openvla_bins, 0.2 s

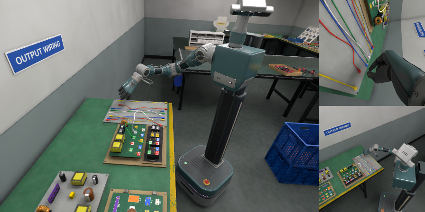R -239 -51 1094, -67 57 47, -13 53 -84, 0, tips 16 40 124, 16 55 125, 6 44 74, -10 40 67, -21 39 59. Base. Camera 1425, 5 -84 -54

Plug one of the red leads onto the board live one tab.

128 137 133 128 128 128 0 128 135 126 129 120 126 128 128 126 128 128 126 128 128 126 128 128 128
